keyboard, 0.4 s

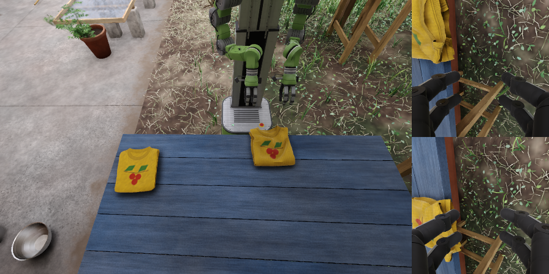R 197 876 804, -3 85 -52, 4 53 85, 55, tips 18 -36 147, 18 36 147, -18 36 146, -18 -36 147. L 395 876 802, -3 85 -53, 4 53 85, 56, tips 19 36 146, 18 -36 147, -18 -36 147, -18 35 146. Base. Camera 1750, -5 83 55, 100 6 0

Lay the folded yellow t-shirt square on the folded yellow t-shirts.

R> f7 s13 k5 q1 z21 thumb 0 -11 0 index 0 11 0 middle 0 10 0 ring 0 -10 0 L> a4 f7 s14 k4 e1 j1 z20 thumb 0 10 0 index 0 -10 0 middle 0 -11 0 ring 0 11 0
